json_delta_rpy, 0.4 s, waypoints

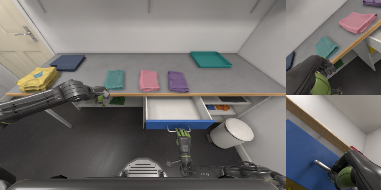R 353 -237 699, 95 1 -31, 31 0 95, 0, tips 15 40 123, 21 51 126, 5 46 123, -13 48 121, -27 56 109. L 442 221 911, 1 -1 -100, -100 8 -1, 44, tips 15 -17 124, 21 -76 126, 4 -77 126, -12 -77 121, -28 -79 109. Base. Head 0 49. Camera 102 1 1355, 66 0 -75, 0 -100 0

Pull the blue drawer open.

{"right": {"position": {"x": -25.6, "y": -1.5, "z": -0.7}, "rotation": {"roll": 0.1, "pitch": 0.1, "yaw": -0.4}, "thumb": {"thumb_x": 4.1, "thumb_y": 37.1, "thumb_z": -22.0}, "index": {"index_x": -2.9, "index_y": -26.5, "index_z": -13.2}, "middle": {"middle_x": 0.4, "middle_y": -4.7, "middle_z": -2.4}, "ring": {"ring_x": 3.4, "ring_y": -10.1, "ring_z": -5.6}, "little": {"little_x": 1.3, "little_y": -3.7, "little_z": -1.0}}, "left": {"position": {"x": -0.6, "y": -0.2, "z": 0.5}, "rotation": {"roll": 0.0, "pitch": -0.1, "yaw": 0.0}, "thumb": {"thumb_x": 0.1, "thumb_y": -0.1, "thumb_z": 0.0}, "index": {"index_x": 0.0, "index_y": 0.1, "index_z": 0.0}, "middle": {"middle_x": 0.0, "middle_y": -0.2, "middle_z": -0.4}, "ring": {"ring_x": 0.0, "ring_y": -0.1, "ring_z": 0.0}, "little": {"little_x": 0.1, "little_y": -0.1, "little_z": 0.0}}, "base": {"forward": -0.1, "left": 0.0, "turn_left": 0.0}, "head": {"pan": 0.1, "tilt": 0.0}}
